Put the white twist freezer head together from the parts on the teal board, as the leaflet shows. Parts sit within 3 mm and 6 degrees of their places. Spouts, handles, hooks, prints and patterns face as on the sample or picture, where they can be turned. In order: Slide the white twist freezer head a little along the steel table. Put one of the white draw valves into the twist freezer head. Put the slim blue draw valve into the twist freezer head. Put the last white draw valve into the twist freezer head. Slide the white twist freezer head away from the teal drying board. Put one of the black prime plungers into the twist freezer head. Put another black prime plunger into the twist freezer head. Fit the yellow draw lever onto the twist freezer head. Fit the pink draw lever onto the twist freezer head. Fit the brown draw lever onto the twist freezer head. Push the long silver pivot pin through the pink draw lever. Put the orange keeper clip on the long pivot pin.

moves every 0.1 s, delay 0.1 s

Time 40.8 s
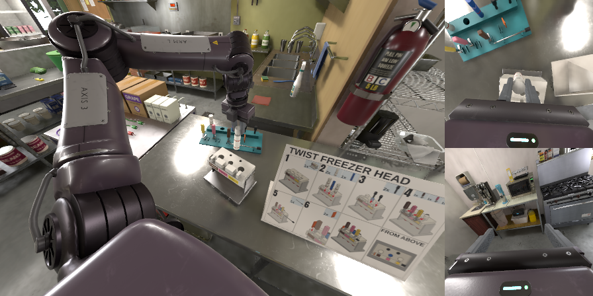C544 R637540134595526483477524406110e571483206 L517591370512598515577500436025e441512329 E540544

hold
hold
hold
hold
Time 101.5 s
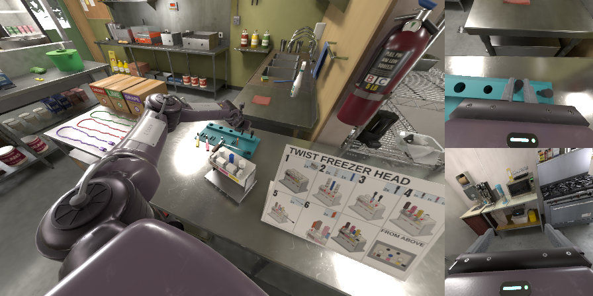C544 R637540134595526483477524406110e571483205 L533633434533571563588500453018e456555344 E540544

hold
hold
L500493498
L500485498
L500477498
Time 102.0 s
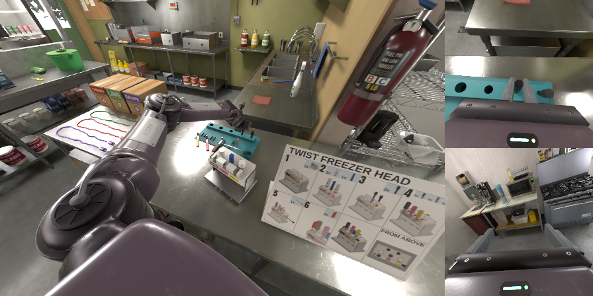C544 R637540134595526483477524406110e571483205 L533631433533571563588500453017e455554344 E540544

L499474496500502500500
L498476487500505500500e486487498
L496481476500509500500e477487497
L495484466500513500500
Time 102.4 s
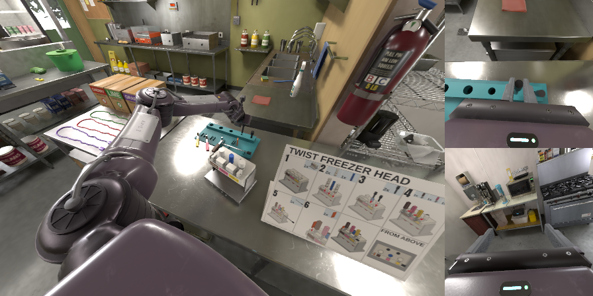C544 R637540134595526483477524406110e570483205 L533622431535571561586500450017e451550344 E540544

L494485459500516500500
L493486454500517500500
L493486451500518500500
L494485449500519500500
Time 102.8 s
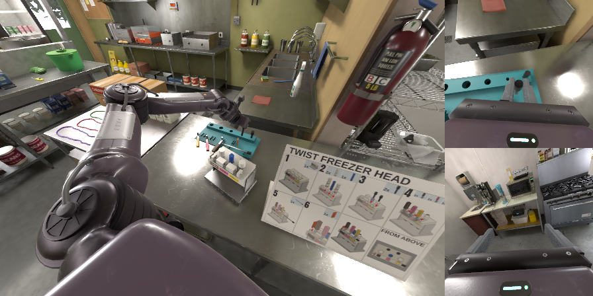C544 R637540134595526483477524406110e571483205 L530616414548571552573501432017e435547340 E540544

L494485449500519500500
L493484448500519500500
L493483448500519500500
L492483448500518500500
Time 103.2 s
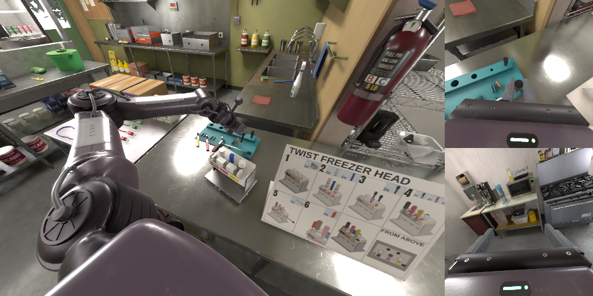C544 R637540134595526483477524406110e571483206 L527608390562570535549501413017e416549330 E540544

L492481448500518500500
L493476451500518500500
L493473455500516501500
L494472463500514501500
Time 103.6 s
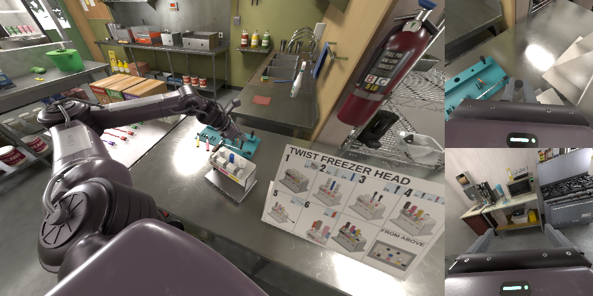C544 R637540134595526483477524406110e571483206 L525601371568570520527502404017e409551324 E540544

L495475471500511500500
L497489479499508500500
L498503485500506500500
L499509492500503500500
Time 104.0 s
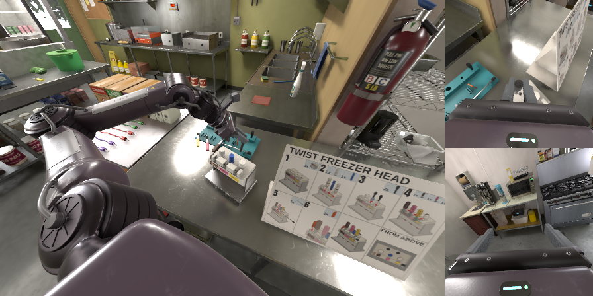C544 R637540134595526483477524406110e571483206 L522592358570570509510502401017e406552321 E540544

L499510497
hold
L499502499
hold
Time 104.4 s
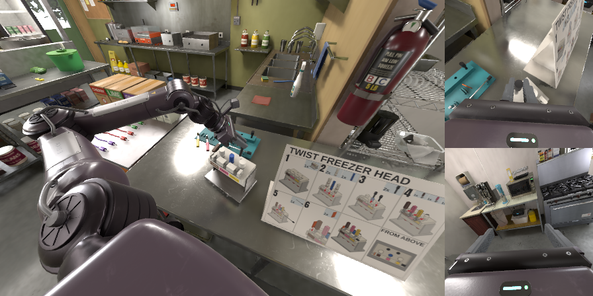C544 R637540134595526483477524406110e571483206 L522596356571570507508502400017e405553320 E540544

hold
L499504500
L499510500
L499512500
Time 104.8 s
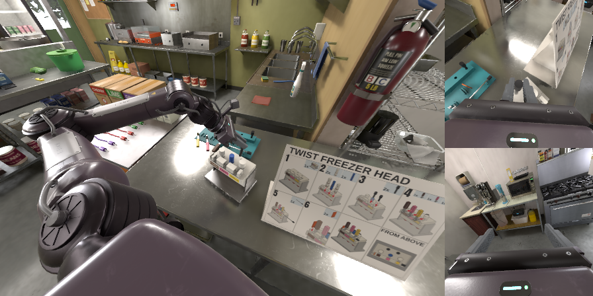C544 R637540134595526483477524406110e571483206 L522597356571571507508502400017e405553320 E540544

L499510500
L500508499
L500508498
L499510498
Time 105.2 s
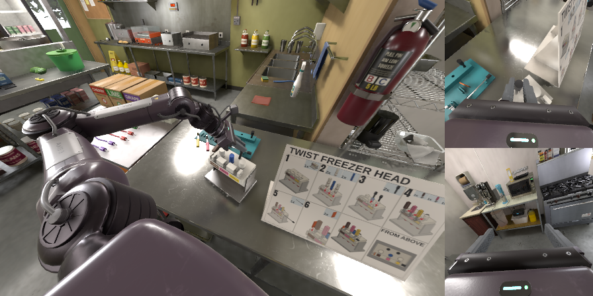C544 R637540134595526483477524406110e571483206 L522601356571570507508502400017e405553320 E540544

L499515498
L500521499499500502500
L499527499
L498535499
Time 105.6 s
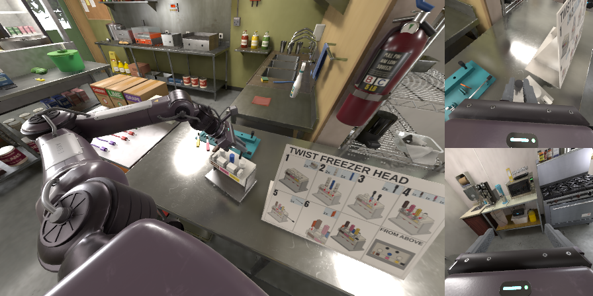C544 R637540134595526483477524406110e572483208 L523601357572568509508504400017e405554321 E540544

L496542499
L494550499
L500503506499500500500
hold
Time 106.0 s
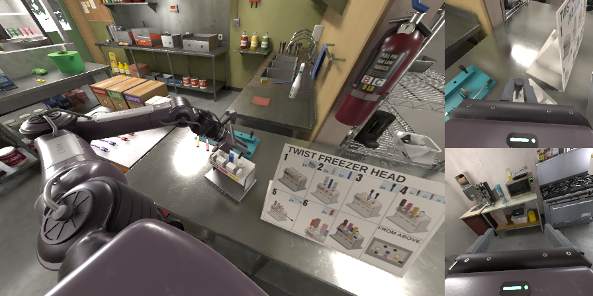C544 R637541135595526483477524406110e571483209 L524604359576564511508508401018e403554322 E540544

R497497503 L500495504500500500500
hold
hold
L500496495501500498500
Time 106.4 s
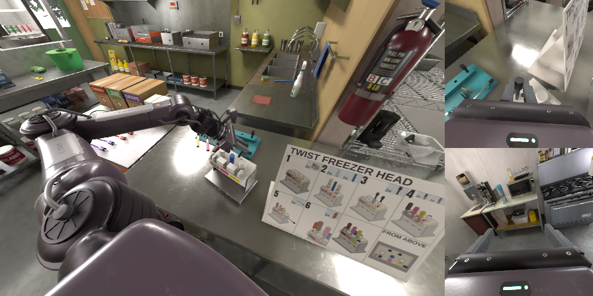C544 R637540134595526483477524406110e571483205 L524603357575565510508506400017e404554318 E540544

L500496497500500496500
L499497499500500494500
L498496499500500492500
L497494497499500489500
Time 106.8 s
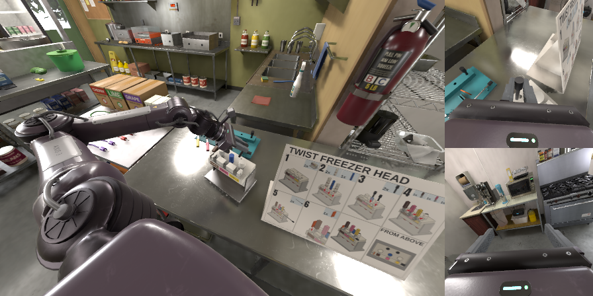C544 R637540134595526483477524406110e571483206 L524602357580560510508506401017e401555316 E540544

L497493495499500488500
L497494494500500488500
L497496495500500489500
L497497496500500490500
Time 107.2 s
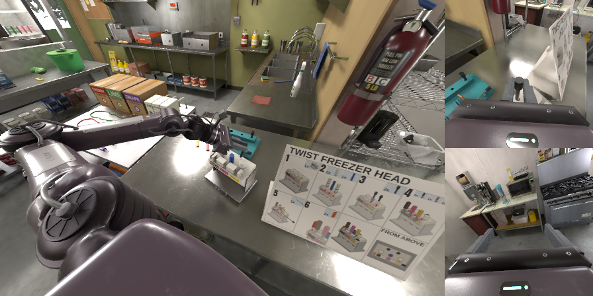C544 R637540134595526483477524406110e571483206 L523599356588547510509504400017e397557311 E540544

L498498497500500492500
L498499497500500494500
L499499498500500496500
hold
